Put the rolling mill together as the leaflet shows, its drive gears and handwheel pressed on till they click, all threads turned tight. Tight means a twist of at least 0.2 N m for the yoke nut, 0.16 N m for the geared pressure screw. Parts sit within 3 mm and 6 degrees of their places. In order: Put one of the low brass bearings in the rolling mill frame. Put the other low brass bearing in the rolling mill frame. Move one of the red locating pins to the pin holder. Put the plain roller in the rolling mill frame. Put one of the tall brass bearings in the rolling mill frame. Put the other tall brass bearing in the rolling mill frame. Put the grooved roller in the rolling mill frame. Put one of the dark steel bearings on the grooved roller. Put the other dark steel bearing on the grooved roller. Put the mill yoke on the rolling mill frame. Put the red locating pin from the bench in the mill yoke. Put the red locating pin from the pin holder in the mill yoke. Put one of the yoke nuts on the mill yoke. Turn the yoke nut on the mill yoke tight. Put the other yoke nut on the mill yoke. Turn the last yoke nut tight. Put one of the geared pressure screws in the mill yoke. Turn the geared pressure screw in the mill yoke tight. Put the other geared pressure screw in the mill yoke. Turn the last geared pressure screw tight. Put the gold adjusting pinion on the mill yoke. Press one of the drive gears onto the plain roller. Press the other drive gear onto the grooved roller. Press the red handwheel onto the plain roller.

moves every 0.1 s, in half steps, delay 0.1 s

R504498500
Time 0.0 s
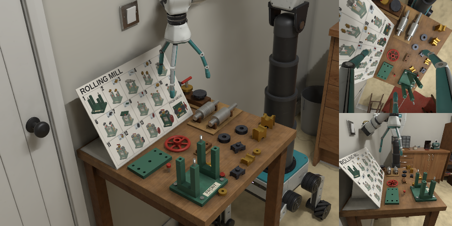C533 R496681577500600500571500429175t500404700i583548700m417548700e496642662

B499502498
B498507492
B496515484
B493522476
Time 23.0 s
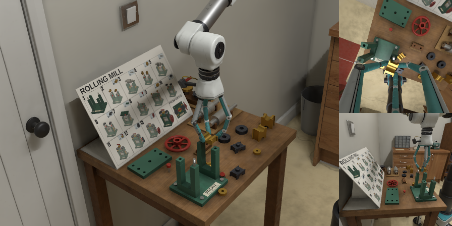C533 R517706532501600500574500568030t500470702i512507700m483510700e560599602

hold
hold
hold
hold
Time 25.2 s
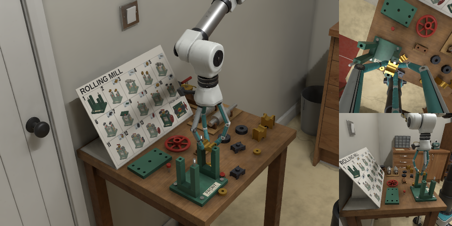C533 R517712531500600497572502569030t500470702i512507700m483510700e560602602

R502578496
R502588498
R502586498
R502576498i499500499m500500499
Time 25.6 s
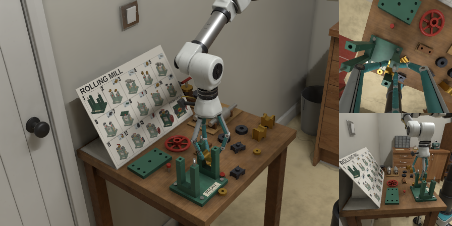C533 R517725531501600497572501569030t500470702i512507700m483510700e559611599

R502552496i498500498m499500498
Ri499500498m498500498
Ri499498498m498498499
Ri499495499m498496500
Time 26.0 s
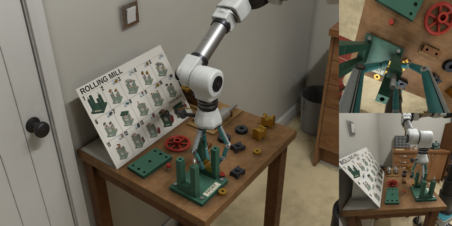C533 R517731531500600497572502569031t500471701i512509699m482512699e558614598

Ri499493500m499494501
hold
Rt500493500i502500501m499500501
Rt500493500i504500500m498501500
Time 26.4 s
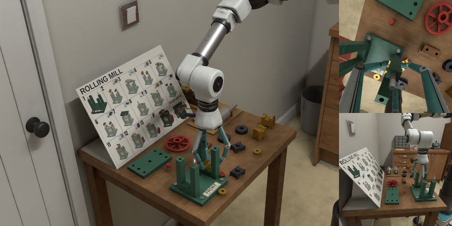C533 R517732531500600497572502569031t500469701i512507700m482510700e558615598

Rt500493500i505501500m497502500
Rt500493500i503501500
Rt500493500i499500500m500500499
Rt500494499m501499500
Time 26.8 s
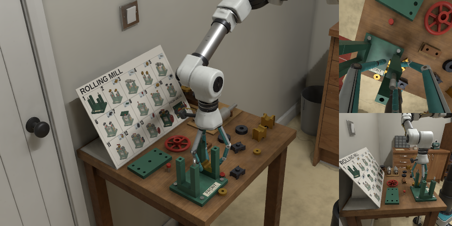C533 R517732531500600497572502569042t500460701i516508700m479512700e558615598

Rt500499499i498500500m502499500
hold
Ri499500500
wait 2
R502478498
R502454502500494500500e505466514
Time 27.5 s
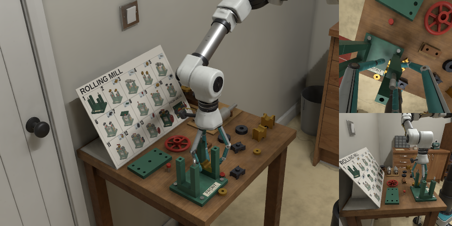C533 R517732531500600497572502569041t500458700i514508700m481511700e558614598

R505422512500470506500e516446531
R510402527499440512500e534430554
R517404543501410518500t500501500e551432570
R522420556502390522500t500502499e565438579
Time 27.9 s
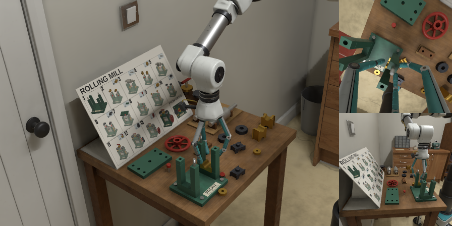C533 R517720534497600497558505581041t500458700i514508700m481511700e562605605

R524458562504380524500e567460571
R524500560508378525500
R519546545510386525500
R512578529511402521500
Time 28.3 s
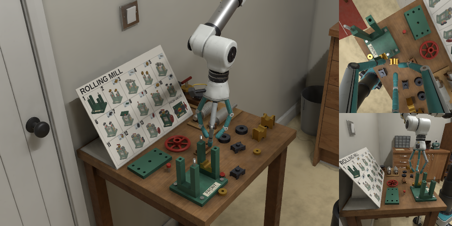C533 R520715543486599494498506600040t500460699i514508700m481511700e571600615

R509584513509432515500
R506574502
R502546498
hold
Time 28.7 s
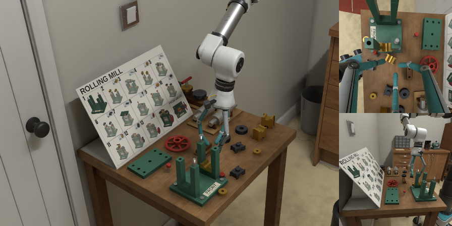C533 R521727546482598492463500593040t500460699i514508700m481511700e572607615

hold
R502502498
hold
hold
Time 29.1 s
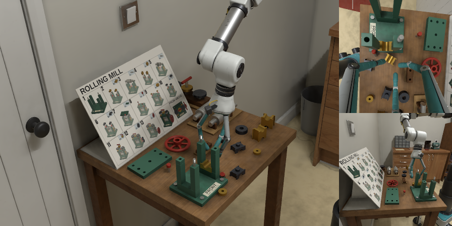C533 R521729546481598492462500592040t500460699i514508700m481511700e572607614

Rt500489500i495497500m504497501
hold
Rt500490500i495497500m504497501
Rt500496500i496497500m506497500
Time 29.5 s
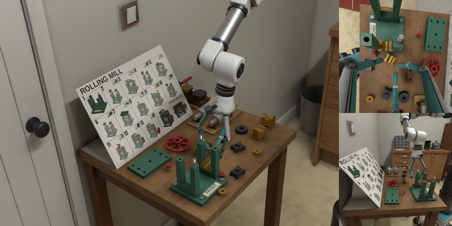C533 R521729546481598492462500592040t500451699i510506700m484509700e572607614

Rm507497499
Rm507496499
Rm505497499
hold
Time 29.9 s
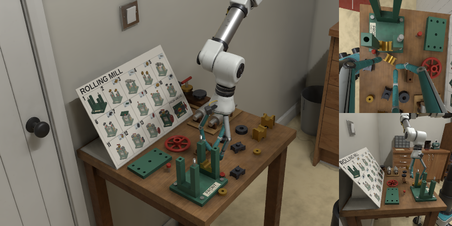C533 R521729546481598492462500592034t500447699i506503700m492505700e572607614

hold
R496526494
R493552491
R489572489500500502500e483542479
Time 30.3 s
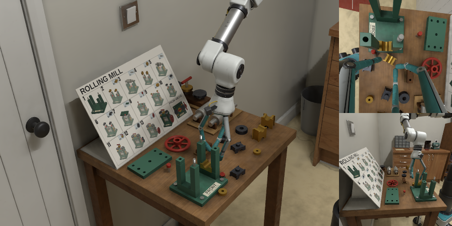C533 R520732546481598492462500592032t500447699i506503700m494504700e571609613

R489570489
R493552489
R499532490
Rm501499500
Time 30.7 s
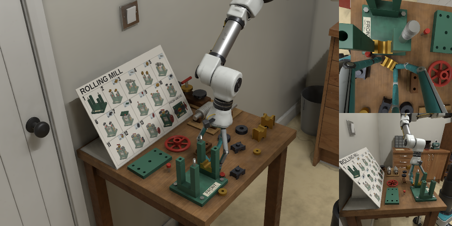C533 R519742544481598492462500592032t500447699i506503700m494504700e568615610

R502504494
Ri499500499m502498500
hold
Ri499500500
Rm500500499
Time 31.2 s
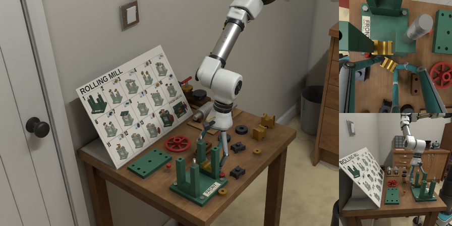C533 R519742544480598492462500592032t500447699i506503700m495503700e568615609

hold
Rt500513500
hold
Rt500512500
Rt500511500m501499500
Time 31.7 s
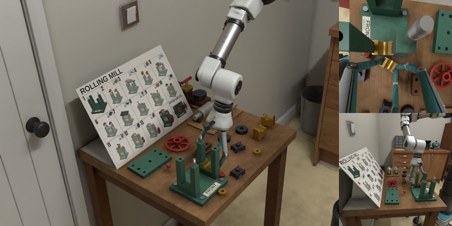C533 R519742544480598492462500592025t500457700i505504700m494504699e568615609

R500498498
Rt500509500i500497498m501496500
Ri501494498m502493500
Ri501492498m502491499
Ri501491498m502489498
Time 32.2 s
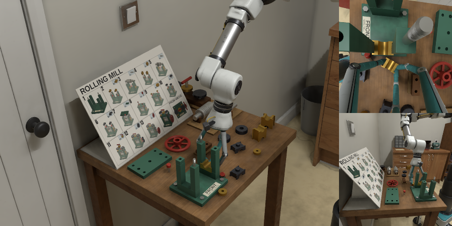C533 R519742544480598492462500592024t500460701i505505699m495505700e568615609

hold
hold
R510484503
R517474511
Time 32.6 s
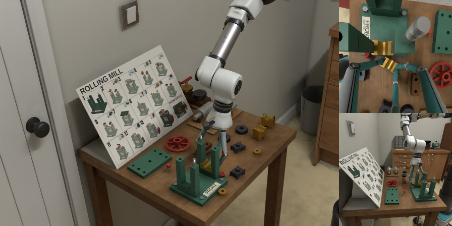C533 R518742544480598492462500592023t500458701i506502698m496503700e568615610

R534474534
R546482553
R546492557
R539496547
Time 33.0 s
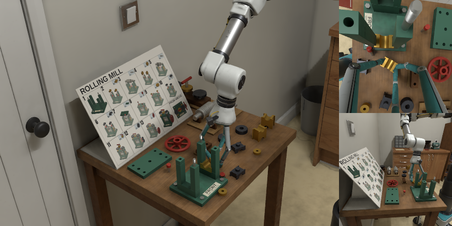C533 R522739548480598492462500592024t500457701i506502698m496502700e572613614

R526498532
R517498517500500498500
hold
hold
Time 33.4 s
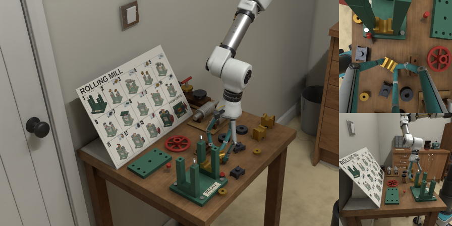C533 R527739555480598492462500592024t500457701i506502698m496502700e578612619

R502498498
hold
hold
R502500498498500498500
R500504502492500495500
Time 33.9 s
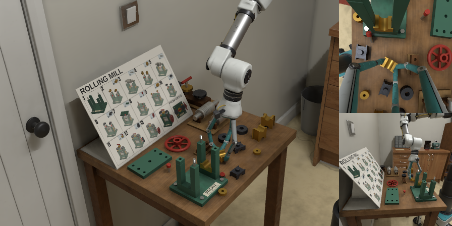C533 R528739555481598492462500592024t500457701i506502698m496502700e578612619

R500506506490500493500e523518514
R500508504
R500508502e519524509
R500508500
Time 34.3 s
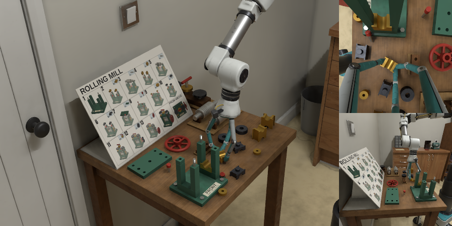C533 R528741556484598488462505592024t500457701i506502698m496502700e580613620

R502508498
R502506498
R502504498
R502504496
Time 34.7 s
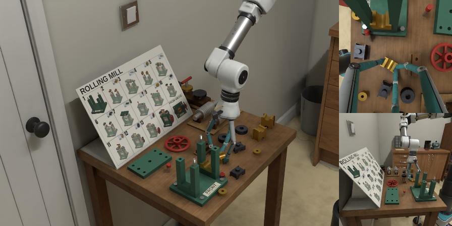C533 R528742556484598488462505592024t500457701i506502698m496502700e581616621

hold
R502496498
R502496496i499503503m497502500
Ri496503502m496503499
Ri495503502m495503499
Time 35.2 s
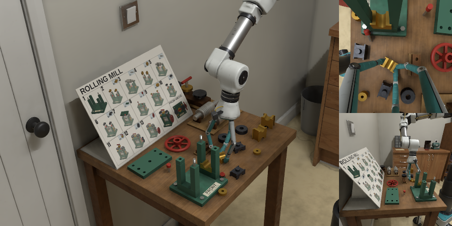C533 R528742556484598488462505592025t500460701i505506700m494506700e581616621

R500498498i496499500m496498499
Ri500494499m499494499
Rt500493500i507491498m498492500
R502498496t500485500i511493499m497491500
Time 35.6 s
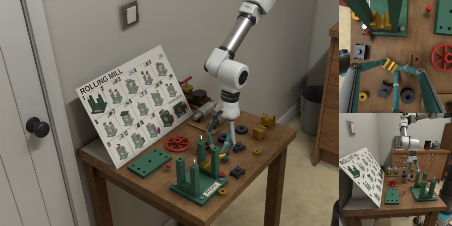C533 R527742556484598488462505592025t500459701i503505700m491505699e581616621

Rt500484501i511494499m496493501
Rt500484500i510498499m497499502
Rt500494500i502503500m499506502
Rt500504499i496505500m501513501
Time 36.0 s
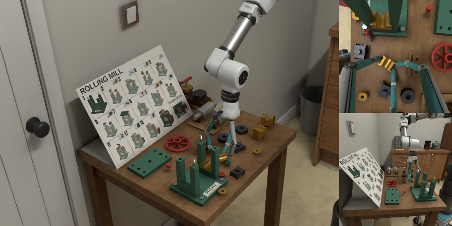C533 R528742556484598488462505592045t500439701i514499698m489499700e581616621

Rt500508500i494504501m500513501
Rt500506500i495502501m500513500
Rt500503500
Rm497502500
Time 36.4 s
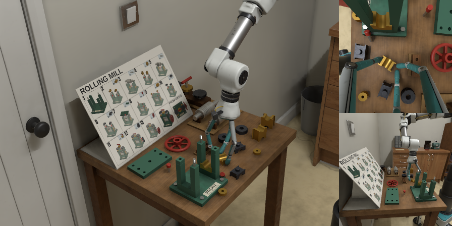C533 R528742556484598488462505592040t500447701i508505700m492514699e581616621

Rm496492500
Rm497489500
Rt500501499m500487500
Rt500502499m501488500
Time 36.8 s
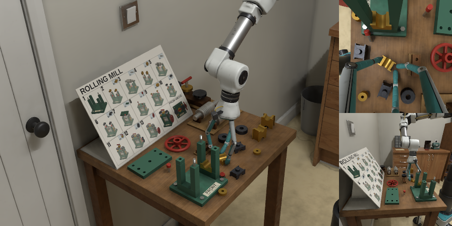C533 R528742556484598488462505592036t500448701i508505700m489503699e581616621

Rm502493501
Rt500502500m501504500
R504482500t500502501m501512500
R506464502500502500500m499514500
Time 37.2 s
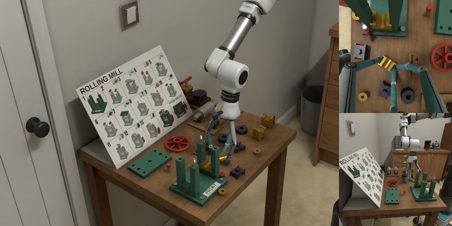C533 R528742556484598488462505592033t500449700i508505700m491500699e581616621

R508450501498526494500t500500502m499505500
R508448495497558488500t500498501m499498500
R509456487495588482500t500498500m500496500
R511466483496608478500t500499498m500497500e488494493
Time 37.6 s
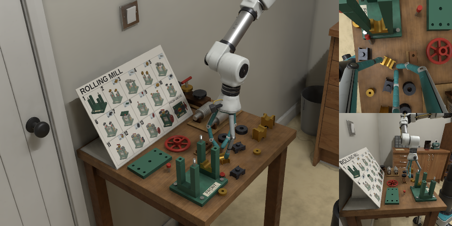C533 R529735556486598490485508598036t500448702i508505700m490507699e583613622

R511474481498616478500
R511478483500616478500
R509482485501602482500
R507486486503584486500t500501500
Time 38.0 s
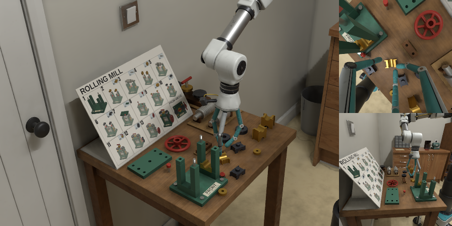C533 R531732554493600495545508589036t500448700i508505700m490505699e580613620

R507488488503566490500
R507490488503556492500
R507490488503548492500
R507490488502546494500
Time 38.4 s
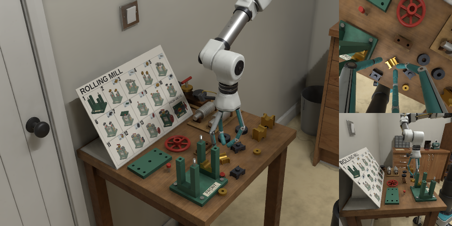C533 R532730553497600497572504569035t500449700i508505700m490505699e578614619

R507490486504544494500e490498493
R509490487504540494500e490498493
R509490489502530496500e492498493
R506494494502518498500
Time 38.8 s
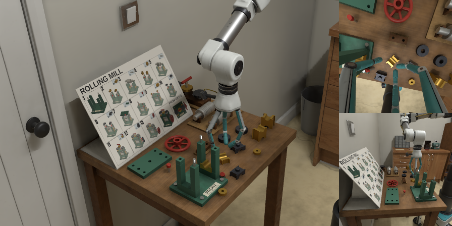C533 R533729551500600499585501552035t500449700i508505700m490505699e576614617

hold
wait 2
R500496496
Rt500507500i507504500m498501500
Rt500511499i507504499
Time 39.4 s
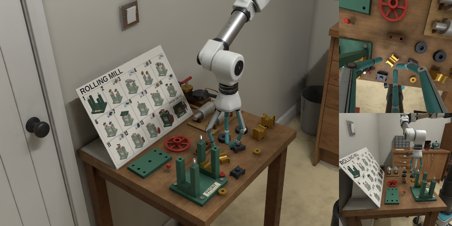C533 R533729551500600500587500549035t500449700i508505700m490505699e576614617

Ri507504500
Rt500504500i504502500
hold
hold
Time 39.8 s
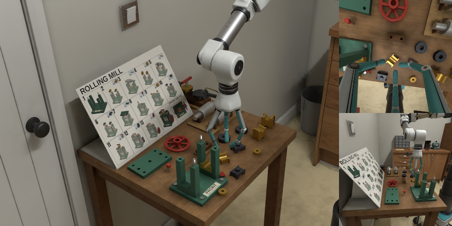C533 R533729551500600500587500549036t500460700i517509700m488506700e576614617

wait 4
R505528492500508500500
R507556490500514500500
R509574489500514500500
R507572492
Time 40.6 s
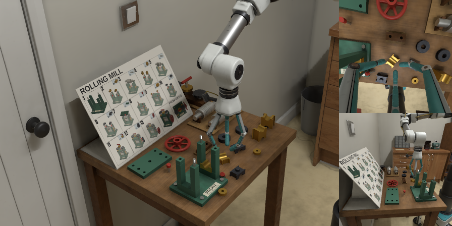C533 R534735550500600500590500544036t500460700i517510700m488506700e575618615

R500552494
R498532494
R496516494
hold
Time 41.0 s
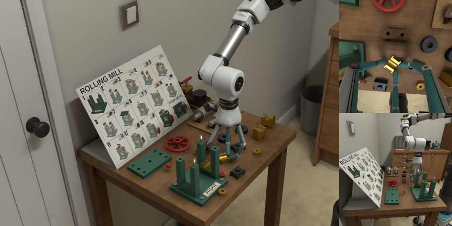C533 R534742550500600500590500543036t500460700i517510700m488506700e574623613

hold
R500498498
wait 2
Rt500507500
Ri501500500
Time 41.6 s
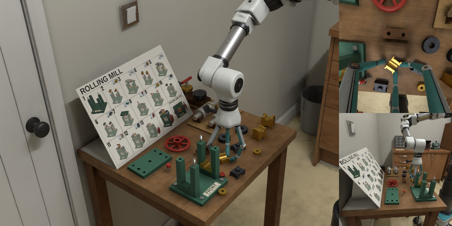C533 R534743550500600500590500543036t500460700i517510700m488507700e574623613

Rt500507500
Rt500507500
Rt500507500
Rt500507500
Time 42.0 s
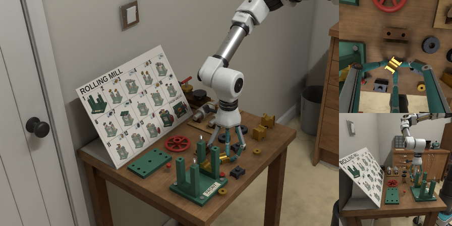C533 R533742550500600500590500543031t500469700i518510700m488507700e574623613

Rt500507500i499499500m501499500
Ri499498499m501497499
Rt500506499m501495499
Ri498495498m501493499
Ri498494499m501491499
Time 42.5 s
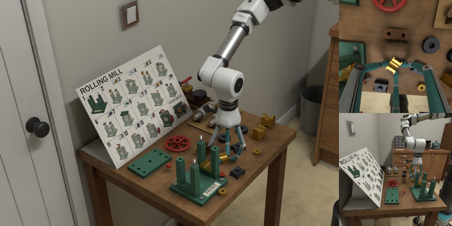C533 R533742550500600500590500543030t500471701i517511699m489508700e574623613

Ri498494499m501490499
hold
hold
R500476498
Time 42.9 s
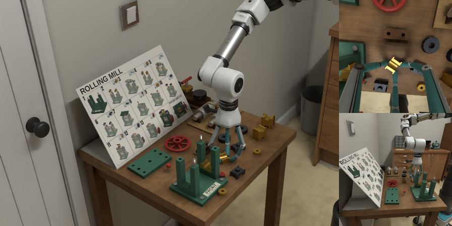C533 R534742550500600500590500543029t500470701i517509699m488506700e574623613

R500452498
R500412498500498500500e509450521
R502382496500496500500e510430525
R501358492500488500500
